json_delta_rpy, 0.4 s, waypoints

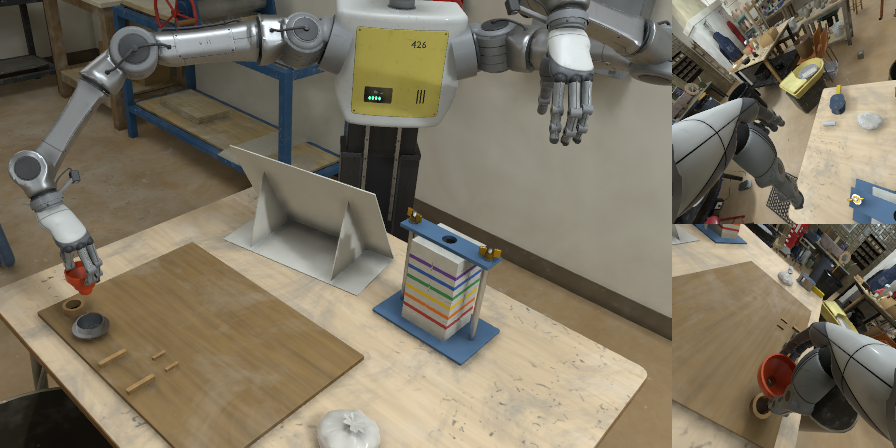R 500 -686 126, 0 -1 -100, 67 74 -1, 64, tips 12 11 134, 26 91 136, 7 91 135, -11 46 60. L 621 192 561, 0 0 -100, -100 0 0, 104, tips 9 10 133, 25 -112 135, 6 -113 135, -11 -113 131. Base. Camera 1613 -204 953, -85 4 -52, 2 100 6

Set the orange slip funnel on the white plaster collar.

{"right": {"position": {"x": -2.1, "y": 141.6, "z": 42.3}, "rotation": {"roll": 0.6, "pitch": 0.0, "yaw": 15.5}, "grip": 0.47, "thumb": {"thumb_x": 0.0, "thumb_y": 18.0, "thumb_z": -2.0}, "index": {"index_x": -0.9, "index_y": -9.2, "index_z": -0.3}, "middle": {"middle_x": -0.2, "middle_y": -8.5, "middle_z": -1.7}, "ring": {"ring_x": 0.0, "ring_y": -0.2, "ring_z": 0.2}}, "left": {"position": {"x": 0.5, "y": 0.2, "z": -0.2}}, "base": {"forward": 0.0, "left": -0.1, "turn_left": 0.0}}
